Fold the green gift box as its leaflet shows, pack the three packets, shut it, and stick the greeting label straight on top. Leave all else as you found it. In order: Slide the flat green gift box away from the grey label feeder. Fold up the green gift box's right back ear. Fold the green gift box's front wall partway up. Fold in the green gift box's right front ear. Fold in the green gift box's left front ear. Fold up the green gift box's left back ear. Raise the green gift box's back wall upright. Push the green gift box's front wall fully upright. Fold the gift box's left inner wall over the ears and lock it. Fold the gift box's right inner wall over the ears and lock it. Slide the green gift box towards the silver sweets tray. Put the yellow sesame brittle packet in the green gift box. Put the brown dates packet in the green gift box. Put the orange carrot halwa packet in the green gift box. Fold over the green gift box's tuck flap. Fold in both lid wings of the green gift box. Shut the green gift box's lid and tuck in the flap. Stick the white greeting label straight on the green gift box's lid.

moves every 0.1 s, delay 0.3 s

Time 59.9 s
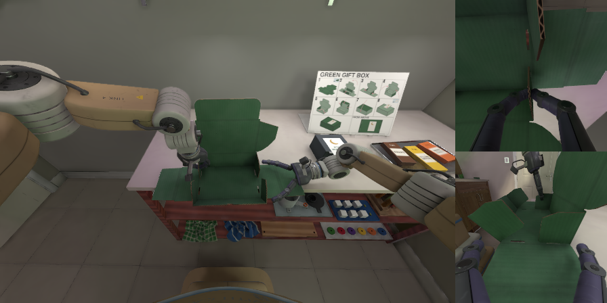C545 R536624335404526497497500600126t500410637i500589639e602574287 L470615343499594535400500497000t500506645i500492646e424530303 E500545

hold
R488498498
R478499497
R473501497
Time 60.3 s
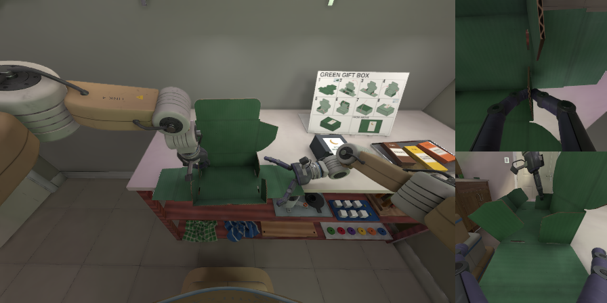C545 R536624335404526497497500600126t500398626i500602629e602574287 L470615343499594535400500497000t500506645i500492646e424530303 E500545

R474501498
R476499499
R479498500500500500500
R487495503
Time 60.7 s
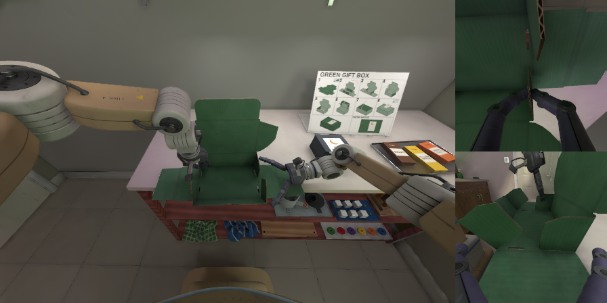C545 R528624334404526497496500600126t500398626i500602629e599578287 L470615343499594535400500497000t500506645i500492646e424530303 E500545

R493493505
R497493504t500501500
hold
hold
